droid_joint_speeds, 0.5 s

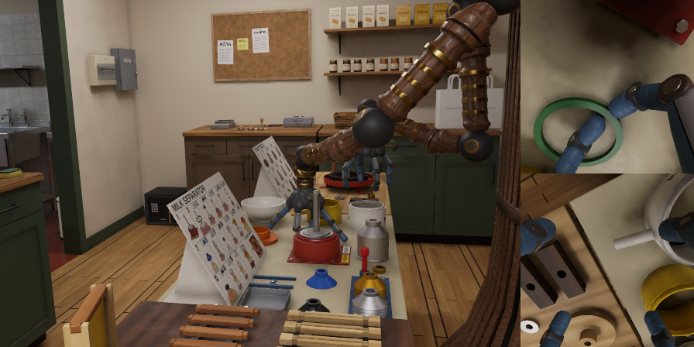R joints 50 -15 -26 125 -7 -112 -49, 399 -351 920, -1 0 -100, 93 36 -1, 148, tips 0 -84 179, 84 0 179, 0 84 179, -83 0 179. L joints 10 41 -84 66 42 -76 -50, 607 -70 780, 0 0 -100, 33 94 0, 13, tips 0 16 163, 144 0 160, 0 -16 163, -146 0 157. Torso joints 553. Base. Camera 382 1612 1337, 22 -96 -19, -98 -22 -3

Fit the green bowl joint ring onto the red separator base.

[0.00, 0.00, 0.00, 0.00, 0.00, 0.00, 0.00, 0.24, 0.000, 0.000, 0.000, 0.000, 0.000, 0.000, 0.000, 0.000, 0.000, 0.000, 0.000, 0.000, 0.00, 0.00, 0.00, 0.00, 0.00, 0.00, 0.00, 0.98, 0.000, -0.006, -0.002, 0.000, 0.000, 0.000, 0.000, 0.004, -0.002, 0.000, 0.000, 0.000, 0.000, 0.000, 0.000, 0.000]
